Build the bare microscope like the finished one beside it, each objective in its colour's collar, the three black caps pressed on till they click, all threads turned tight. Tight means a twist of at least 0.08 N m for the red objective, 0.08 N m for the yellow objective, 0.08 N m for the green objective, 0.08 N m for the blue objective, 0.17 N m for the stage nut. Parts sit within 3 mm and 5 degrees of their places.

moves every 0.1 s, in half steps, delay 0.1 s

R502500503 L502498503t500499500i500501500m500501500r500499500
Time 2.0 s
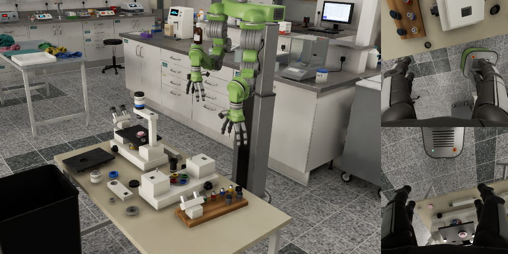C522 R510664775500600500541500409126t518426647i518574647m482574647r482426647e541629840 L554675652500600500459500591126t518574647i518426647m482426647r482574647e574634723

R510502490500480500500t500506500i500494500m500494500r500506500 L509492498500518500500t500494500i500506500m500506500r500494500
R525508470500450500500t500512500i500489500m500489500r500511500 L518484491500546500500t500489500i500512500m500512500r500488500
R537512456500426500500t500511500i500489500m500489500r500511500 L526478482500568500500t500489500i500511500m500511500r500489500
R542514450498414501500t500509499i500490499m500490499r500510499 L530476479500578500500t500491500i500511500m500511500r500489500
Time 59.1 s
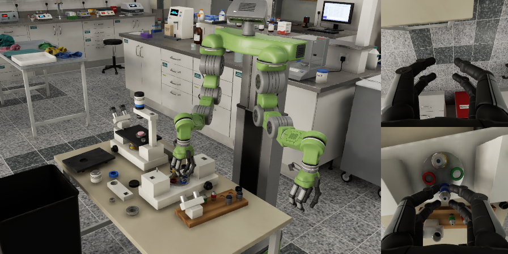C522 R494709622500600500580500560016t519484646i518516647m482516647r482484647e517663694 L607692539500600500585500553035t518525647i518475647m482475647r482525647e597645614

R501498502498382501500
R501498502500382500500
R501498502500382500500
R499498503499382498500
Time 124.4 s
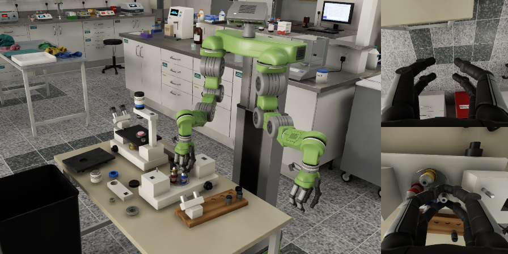C522 R496709635501600500581500558000t518493645i518506646m482507646r482496646e520664706 L608692539500600500585500553035t518525647i518475647m482475647r482525647e597645614

R501498508501622502500r500503498
R503498507500622500500
R505498506500624500500e502508499
R506498504500624500500e502500499
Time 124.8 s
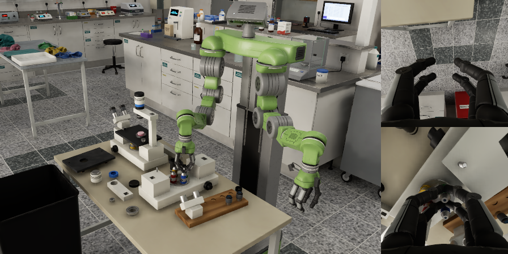C522 R496709635500600500599500487000t518493645i518506646m482508646r482495646e520669705 L607692539500600500585500553035t518525647i518475647m482475647r482525647e597645615

R508498503500622500500
R507498501499622498500i500497499e499504494
R507498501499622498500r500504499e501498497 Le500504496
R506498499499622498500m500496499
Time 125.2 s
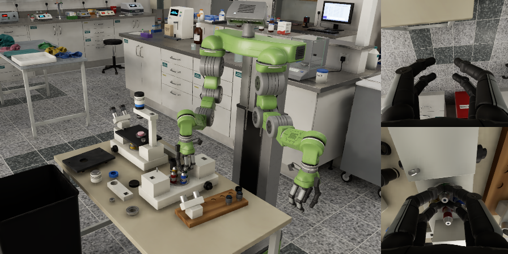C522 R496709635500600500544500410000t518493645i518506646m482508646r482495646e520670705 L607692539500600500585500553035t518525647i518475647m482475647r482525647e597645615

R505498498500622500500e499502492
R504498498500624500500r500504498e499498492
R504500498499622498500m500495498e498500496
R503500497499622498500
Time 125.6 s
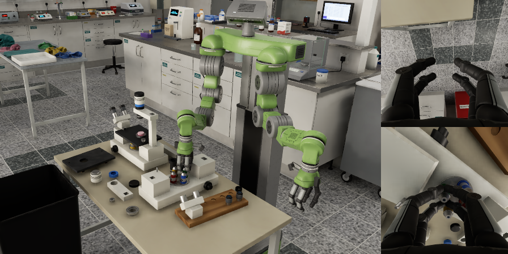C522 R496709634499600500460500408000t518493645i518506646m482508646r482495646e520670704 L607692539500600500585500553035t518525647i518475647m482475647r482525647e597645614

R501498497499622498500t500502499
R501498497500614500500
R501498497500574500500
R501498497498530501500
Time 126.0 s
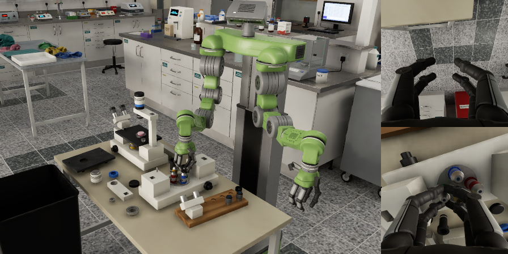C522 R496709634500600500405500468000t518493645i518506646m482508646r482495646e520672702 L607692539500600500585500553035t518525647i518475647m482475647r482525647e597645614

hold
hold
R501494502499452498500
R501492506499402498500t500499500i500500499m500499499r500500499
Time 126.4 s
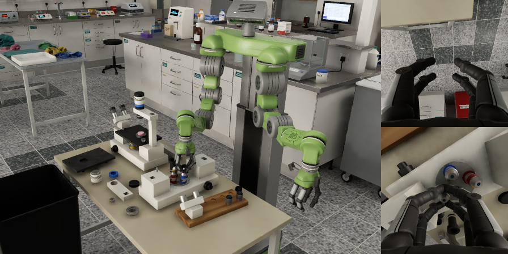C522 R496709634500600500402500482000t518493645i518506646m482508646r482495646e520673702 L607692539500600500585500553035t518525647i518475647m482475647r482525647e597645614

R500494504500378500500t500494501i500507501m500506500r500494500
R500498504500374500500t500490501i500511501m500510501r500489500
R502498504500376500500i500510501m500509501r500489501
R500498504500376500500r500493501
